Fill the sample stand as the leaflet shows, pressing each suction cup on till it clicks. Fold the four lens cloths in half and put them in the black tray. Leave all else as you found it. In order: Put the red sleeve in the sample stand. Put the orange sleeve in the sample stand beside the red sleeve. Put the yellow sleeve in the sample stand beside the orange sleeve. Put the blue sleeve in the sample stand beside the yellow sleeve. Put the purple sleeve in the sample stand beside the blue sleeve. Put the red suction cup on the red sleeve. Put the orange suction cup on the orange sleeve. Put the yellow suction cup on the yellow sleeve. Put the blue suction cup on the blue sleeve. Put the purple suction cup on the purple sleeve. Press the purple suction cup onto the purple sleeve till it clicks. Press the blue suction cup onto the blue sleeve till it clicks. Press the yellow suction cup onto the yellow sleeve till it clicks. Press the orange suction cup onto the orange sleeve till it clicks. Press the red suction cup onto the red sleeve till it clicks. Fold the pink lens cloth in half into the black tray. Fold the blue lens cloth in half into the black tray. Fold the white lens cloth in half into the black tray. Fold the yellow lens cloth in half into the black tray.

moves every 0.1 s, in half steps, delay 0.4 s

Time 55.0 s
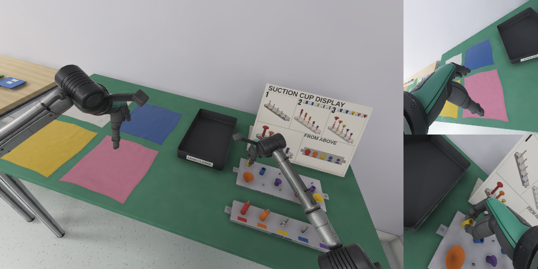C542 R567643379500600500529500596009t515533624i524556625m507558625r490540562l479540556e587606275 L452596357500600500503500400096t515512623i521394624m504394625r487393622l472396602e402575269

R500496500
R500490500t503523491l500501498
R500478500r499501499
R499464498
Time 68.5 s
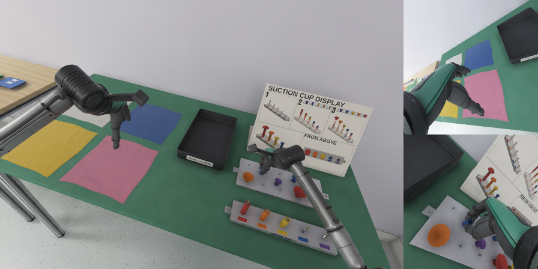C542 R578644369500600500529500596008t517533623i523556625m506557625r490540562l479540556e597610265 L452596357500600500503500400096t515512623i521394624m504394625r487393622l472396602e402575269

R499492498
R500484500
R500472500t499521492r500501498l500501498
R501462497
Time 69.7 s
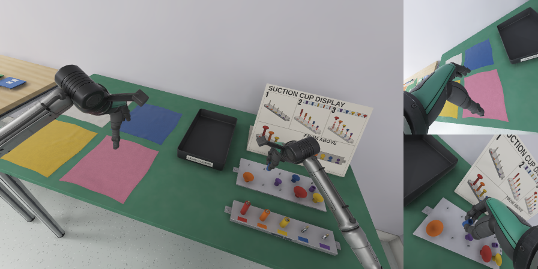C542 R580630363500600500529499596007t517534623i524555625m505556625r490543555l478542551e602607264 L452596357500600500503500400096t515512623i521394624m504394625r487393622l472396602e402575269

R531500408
R530502411e561454413
R527500420
R522502431
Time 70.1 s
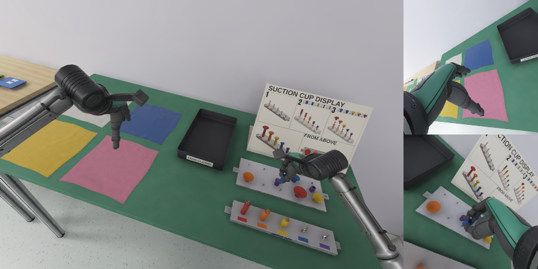C542 R586625345500600501529499596007t517534623i524555625m505556625r490543555l478542551e614606252 L452596357500600500503500400096t515512623i521394624m504394625r487393622l472396602e402575269

R519502438t498521492e528456435
R516508443e507502442
R517512447e495534443
R518516454e490540448
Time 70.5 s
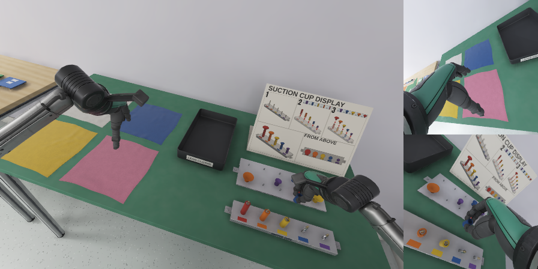C542 R591625328500600501529499596007t517534623i524555625m505556625r490543555l478542551e626598234 L452596356500600500503500400096t515512623i521394624m504394625r487393622l472396602e402575269

R515518465
R510516475
R505508485
hold
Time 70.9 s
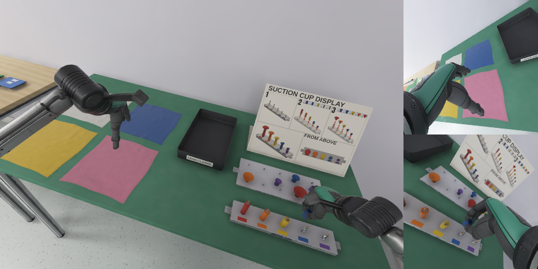C542 R595627317500600500529500596007t515534623i524555625m505556625r490543555l478542551e628596221 L452596357500600500503500400096t515512623i521394624m504394625r487393622l472396602e402575269

R501500497
hold
hold
R500500500
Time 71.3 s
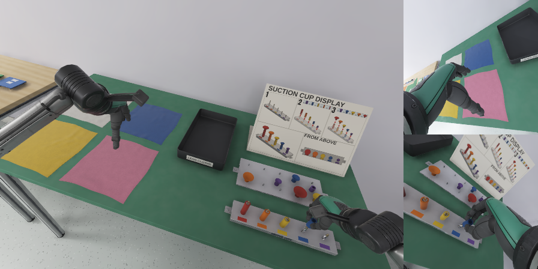C542 R596630312500600500529500596007t515534623i524555625m505556625r490543555l478542551e626602214 L452596357500600500503500400096t515512623i521394624m504394625r487393622l472396602e402576269

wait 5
R500500500504500499500
R499502498506500498500
R499506498508500499500
R499510498506500500500
R500512500
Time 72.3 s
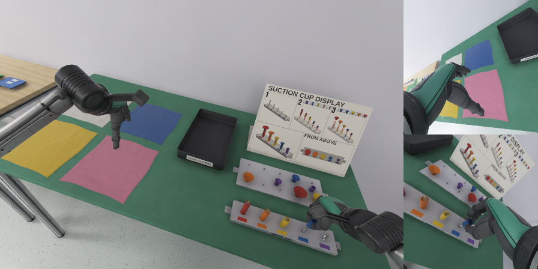C542 R597630312500600500529500596007t515534623i524555625m505556625r490543555l478542551e626602214 L452596357500600500503500400096t515512623i521394624m504394625r487393622l472396602e402576269

R500512500
R500510500
R500510500
R500510500
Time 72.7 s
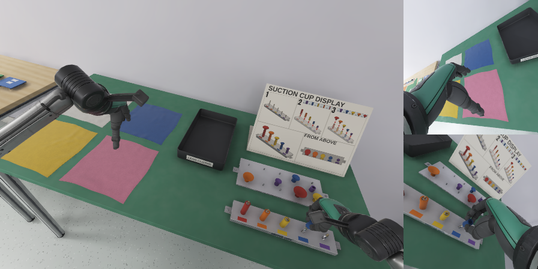C542 R597631312501600505529496596007t515534623i524555625m505556625r490543555l478542551e625605211 L452596357500600500503500400096t515512623i521394624m504394625r487393622l472396602e402576269

R500510500
R500512500
R500512500
R500512500
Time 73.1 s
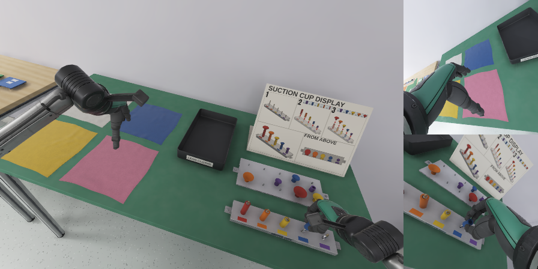C542 R596634312501600504529496596007t515534623i524555625m505556625r490543555l478542551e624605211 L452596357500600500503500400096t515512623i521394624m504394625r487393622l472396602e402576269

R500510500
R500512500t500522492i497487495
R500512500
R499512498
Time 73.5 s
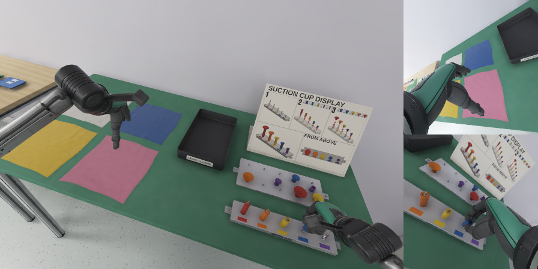C542 R597636312501600504529496596007t515534623i524555625m505556625r490543555l478542551e624606210 L452596357500600500503500400096t515512623i521394624m504394625r487393622l472396602e402576269

R499510498
R500510500502500499500
R500510500
R500508500
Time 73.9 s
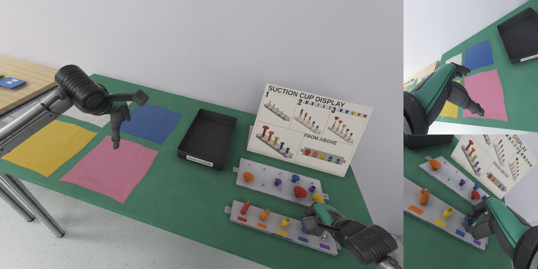C542 R597639312501600504529496596007t515533624i525554625m505556625r490543555l478542551e624606210 L452596357500600500503500400096t515512623i521394624m504394625r487393622l472396602e402576269

R500504500
hold
Rt502523491i496488494
R500500500
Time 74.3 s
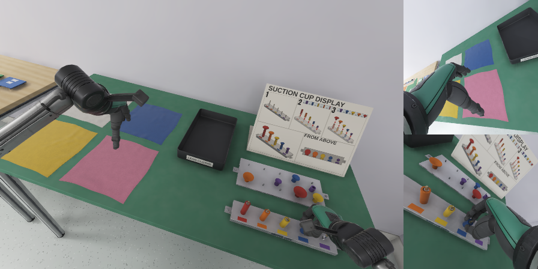C542 R596641312501600505529495596007t514533624i525553625m505556625r490543555l478542551e623607209 L452596357500600500503500400096t515512623i521394624m504394625r487393622l472396602e402576269

hold
Rt501516494i498492496m500492496
Rt500505499i499497499m500497499
Rt500499500i501500500m500501500
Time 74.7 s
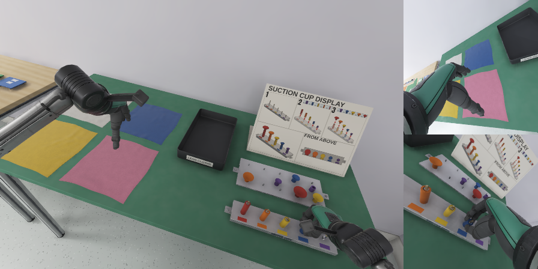C542 R597642312501600505529495596007t514533624i524554625m505556625r490543555l478542551e623607209 L452596357500600500503500400096t515512623i521394624m504394625r487393622l472396602e402576269

Rt500499500i500501500m500501500
Rt500498500i500501500m500502500
Rt500498500i500502500m500502500
Rt500494500i500508500m500507500r500499502l500499501
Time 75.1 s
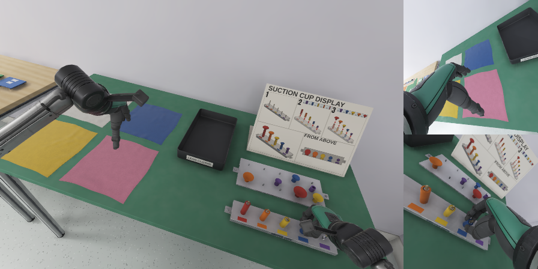C542 R597642312501600505529495596009t515532624i524555625m505557625r490543555l478542551e623607209 L452596357500600500503500400096t515512623i521394624m504394625r487393622l472396602e402576269

Rt500491500i500514500m501511500r500498504l500499504
Rt500494500i499511500m501509500r500497505l500499503
Rt500498500r500499506l501499505
Rm501501500
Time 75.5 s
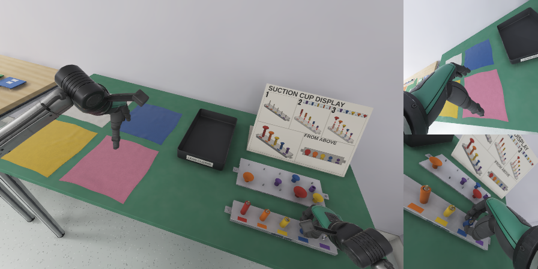C542 R597642312501600505529495596014t515530624i525557625m505560625r490543556l478542551e623607209 L452596357500600500503500400096t515512623i521394624m504394625r487393622l472396602e402576269

Rr500501503l500500503
Rr500500502l500500502
Rr500500502
hold
